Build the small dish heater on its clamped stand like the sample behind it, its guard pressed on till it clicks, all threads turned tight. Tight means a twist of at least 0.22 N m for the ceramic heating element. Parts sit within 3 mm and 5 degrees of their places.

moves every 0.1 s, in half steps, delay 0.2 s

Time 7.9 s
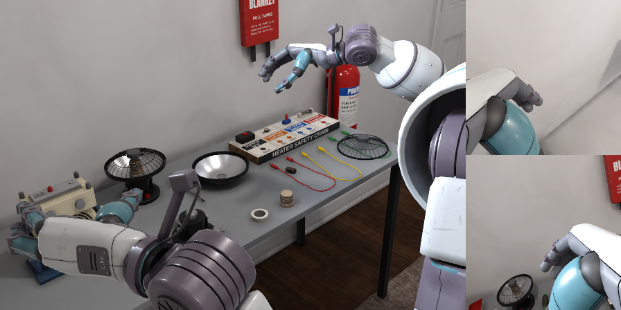C528 R522614571423561481465484592068t522513653i530602655m506602655e676641563 L444589387471520593596504529119t521513652i530370654m506370654e546678329

R465578526534512482500t500509500i500489500m500489500e464528488
R464578524534512484500t500509500i500494500m500495500e464532484
R466580524534510484500t500508500i500496500m500495500
R466582524534510484500t501511498i500491498m500495499
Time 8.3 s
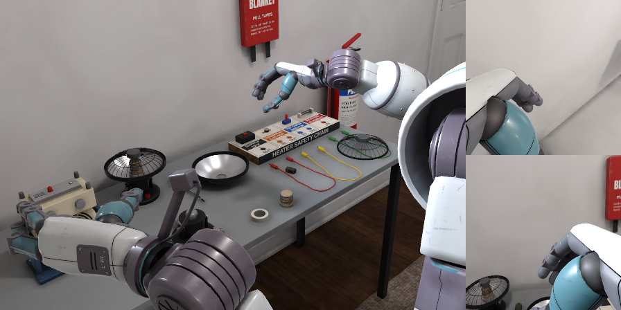C528 R516631577431572503468466588044t522524653i530588655m506589655e669646560 L444589387471520593596504529119t521513652i530370654m506370654e546678329

R465580526534512484500t500499500i500498500m500499500
R464582524534512484500t499500500m500499500e459536476
R464582524534512484500e459532478
R467582526536510482500e459530476
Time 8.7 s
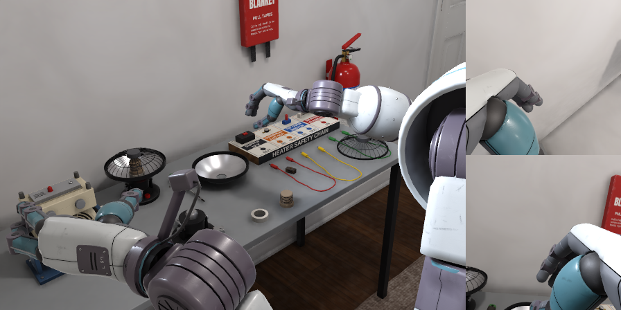C528 R510646582439576523469451581030t522533652i530581654m506584654e662654556 L444589387471520593596504529119t521513652i530370654m506370654e546678329

R467584526534510482500i500501500e457534473
R467584526534510484500e457530473
R467586526531510486500m500501500e457528473
R467582528527508489500e457524473
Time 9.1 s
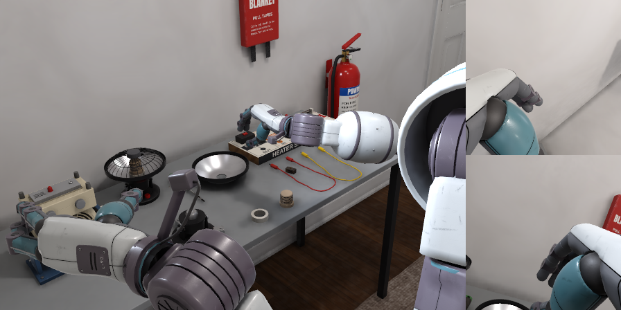C528 R503665589453574548467434568034t521531653i530585655m506585654e653661551 L444589387471520593596504529119t521513652i530370654m506370654e546678329

R473580527517506492500e465520478
R481572524509504495500
R486556522
R490542517502500500500
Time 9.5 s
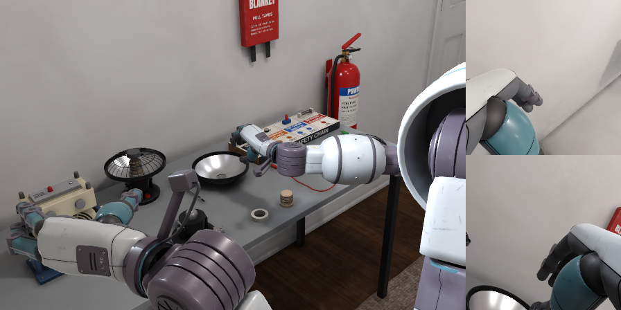C528 R497679595460568562465427558034t521531653i530585655m506586654e645666546 L444589387471520593596504529119t521513652i530370654m506370654e546678329

R495524511
hold
hold
hold
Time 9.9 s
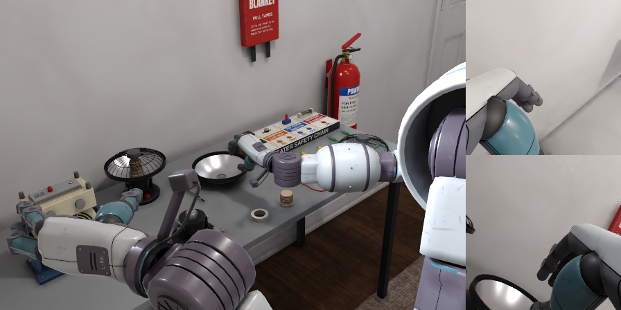C528 R495689598461567564465426557034t521531653i530585655m506586654e642668543 L444589387471520593596504529119t521513652i530370654m506370654e546678329

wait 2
R498516498
R498532496
R497546494e495508491
R498550496
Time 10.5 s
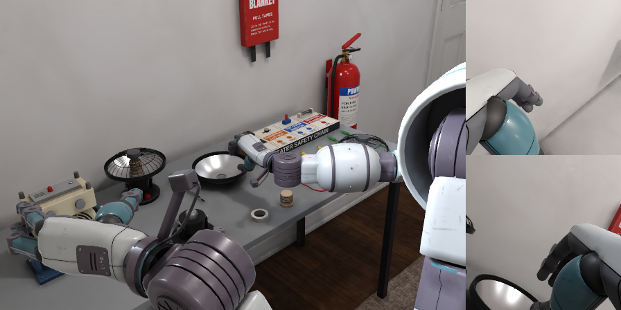C528 R495689598461567563465426557034t521531653i530585655m506586654e642668543 L444589387471520593596504529119t521513652i530370654m506370654e546678330

R496550500
R494548503
R491540509
R489536513
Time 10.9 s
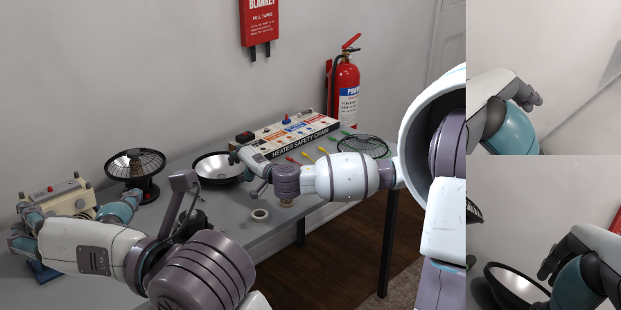C528 R494699598461567563465426557034t521531653i530585655m506586654e640670540 L444589387471520593596504529119t521513652i530370654m506370654e546678329

R488528517
R488524519e482494504
R488522519
R490518519
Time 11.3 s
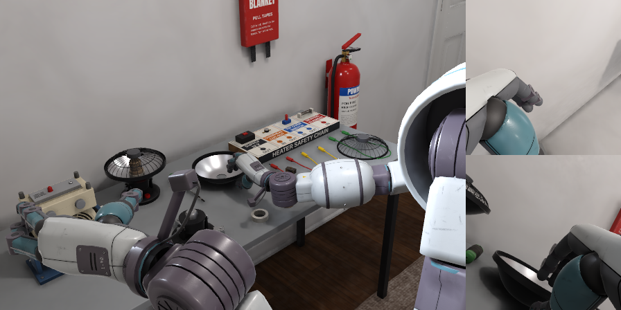C528 R492706600461567563465426557034t521531653i530585655m506586654e637671538 L444589387471520593596504529119t521513652i530370654m506370654e546678329

R493510511
hold
Rt501499500
hold
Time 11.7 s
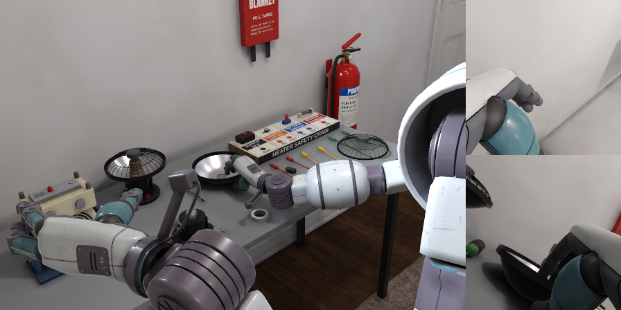C528 R490710604461567563465426557034t521532653i530585655m506586654e633670539 L444589387471520593596504529119t521513652i530370654m506370654e546678330

Rt500501500i500498500m500498500
Rt500504500i500494500m500495500
hold
Rt500504500i500494500m500495500
Rt500503500i500494500m500495500
Rt500503500i500494500m500495500
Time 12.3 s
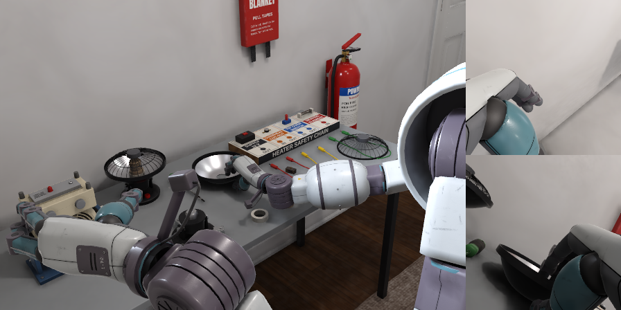C528 R490710604461567563465426557027t521535653i530581655m506582654e633671539 L444589387471520593596504529119t521513652i530370654m506370654e546678330

Rt500503500i500494500m500495500
Rt500503500i500494500m500495500
Rt500504500i500494500m500495500
Rt500504500i500494500m500495500
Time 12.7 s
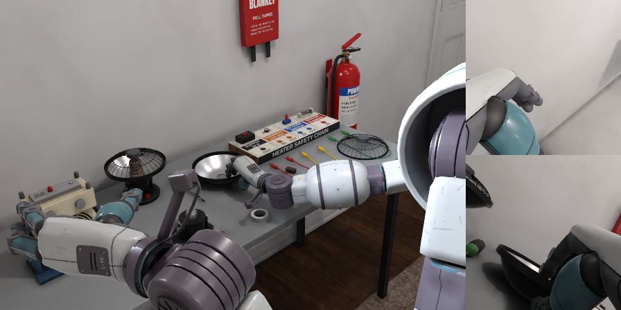C528 R490710604461567563465426557017t522538653i530574655m506576654e633671539 L444589387471520593596504529119t521513652i530370654m506370654e546678330

Rt500504500i500494499m500495500
Rt500504500i500497499m500495500
Rt500504500i500499499m500495500
Rt500504500m500496500
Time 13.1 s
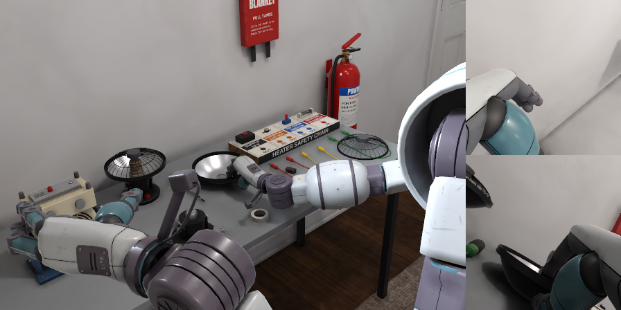C528 R490710604461567563465426557006t522542653i530568655m506570655e633670539 L444589387471520593596504529119t521513652i530370654m506370654e546678330

Rt499500500i500499500m500499499
R500502500t502519493i499486495m500493496
Rt505538482i499474487m501486492
Rt508550470i499466480m501481489
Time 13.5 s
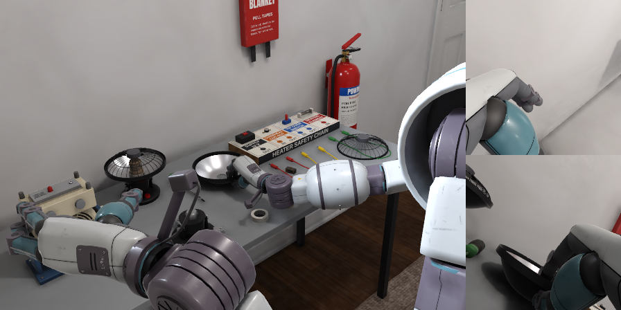C528 R490710604461567563465426557002t522545653i530567655m506567655e633670539 L444589387471520593596504529119t521513652i530370654m506370654e546678330

Rt508548472
Rt508548472i499466481
hold
Ri499466480
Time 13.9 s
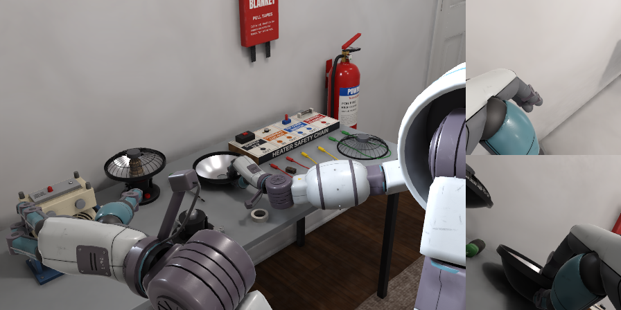C528 R490710604461567563465426557000t522548652i529564654m508566654e633671539 L444589387471520593596504529119t521513652i530370654m506370654e546678330

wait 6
R500484498504500504500
R500462496511498507500
R499436488519496510500
R499420476521494512500e519494512
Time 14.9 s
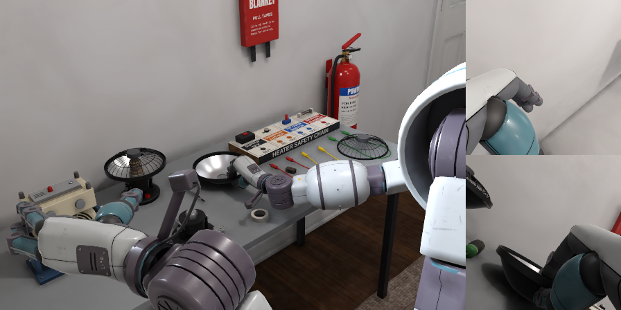C528 R490710604461566564465425557000t522548652i529564654m510565654e633671538 L444589387471520593596504529119t521513652i530370654m506370654e546678329

R497420452517488510500e528494513
R494428432511484509500e534494512
R492438414507478505500t509547472m498481489e533494510
R492444408502476502500e533492510
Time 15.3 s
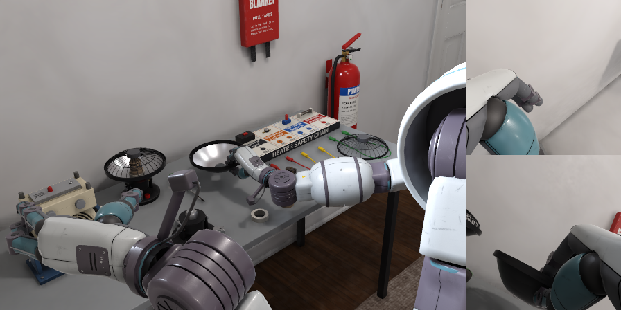C528 R489697600454556569469417546000t522548652i529564654m510566654e638670540 L444589387471520593596504529119t521513652i530370654m506370654e546678329

R491450404500474500500e529492511
R489456401500474500500m502483491e523492509
R489464399500474500500e519494508
R489466399500472502500e515494506
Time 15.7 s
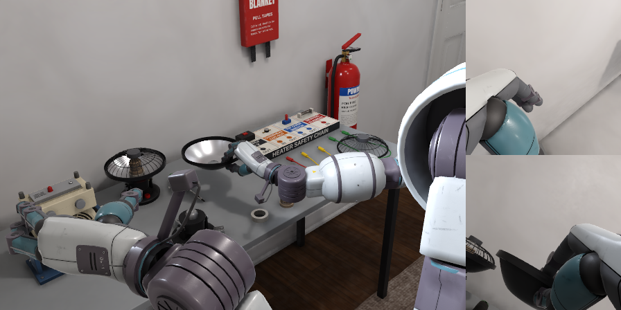C528 R488684583443552563465415539000t522548652i529565654m505565654e644668543 L444589387471520593596504529119t521513652i530370654m506370654e546678330

R488474397500472502500i499464479m505485492e513496505
R488480397500472502500e508498503
R488486395500472500500m502484491e504500502
R488494395500470500500t507547473m496481489e502502500
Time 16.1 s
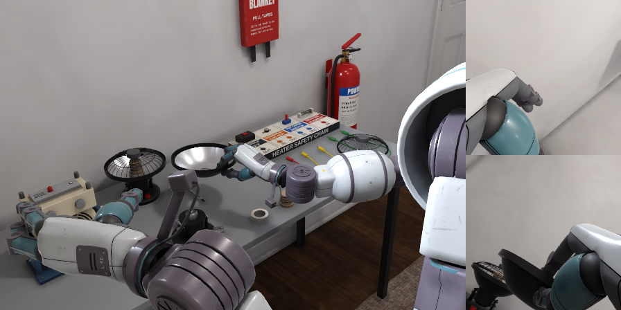C528 R485676558431552550458415531000t523548652i529565654m505565654e648667544 L444589387471520593596504529119t521513652i530370654m506370654e546678330

R487502401500472500500i498465479m495480488e498502496
R488510411500476502500e495506493
R491522439500484502500t509547473m499481489
R496532468500490500500
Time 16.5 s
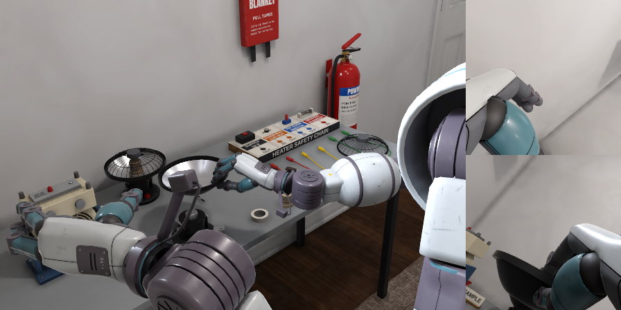C528 R482674539424552538453415523000t522549652i530565654m510566655e648668544 L444589387471520593596504529119t521513652i530370654m506370654e546678329

R499522492
Rm502483490
hold
hold
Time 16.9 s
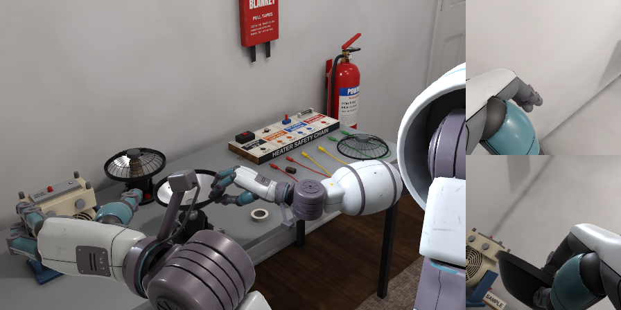C528 R481679528420552530451415518000t522548652i530565654m504566655e648670541 L444589387471520593596504529119t521513652i530370654m506370654e546678329

R498514496505500506500m498481488
R497526494509500509500
R497534494
R498528498504500504500e497508488
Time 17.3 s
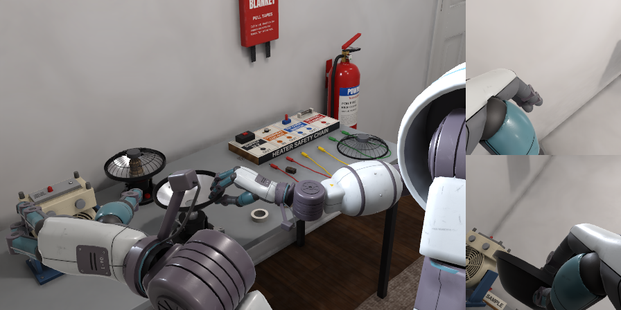C528 R480679528420551530452414517000t523549652i530565654m510566655e648670541 L444589387471520593596504529119t521513652i530370654m506370654e546678329

R500530500e497504494
R502530500e499504492
R500528500e499506492
R500524500e499506492
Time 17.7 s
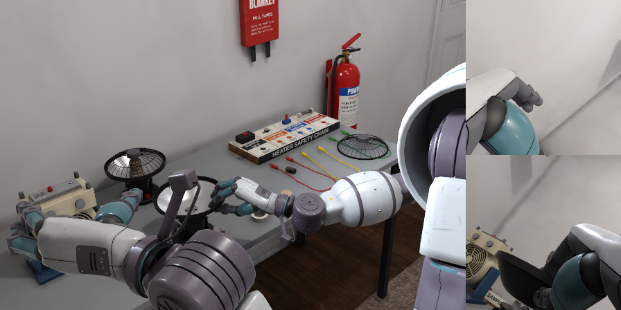C528 R480686527418548532454412514000t522549652i530565654m507566655e648673537 L444589387471520593596504529119t521513652i530370654m506370654e546678329

R500518498e499504494
R500504500
hold
hold
